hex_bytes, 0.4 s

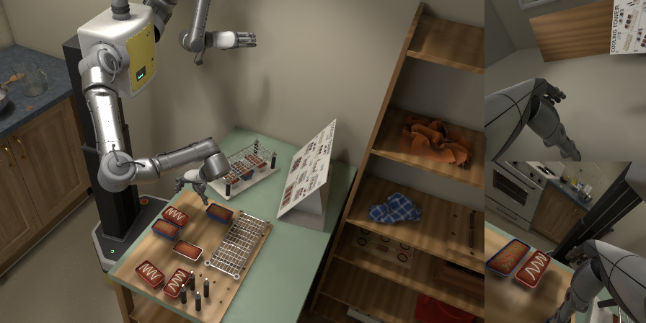R -123 1132 1068, 0 100 -1, -84 0 54, 104, tips 8 -14 131, 25 116 133, 7 116 134, -11 117 129. L 42 730 1573, 53 37 76, -84 35 42, 104, tips 9 10 133, 25 -112 135, 6 -113 135, -11 -113 131. Camera 1245, 4 66 75, 100 -7 0

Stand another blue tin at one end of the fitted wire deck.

C7D8958EA8087DC6FE000800800800800800800800800800800800800800800801800800800000800800800800800800800800800800800800
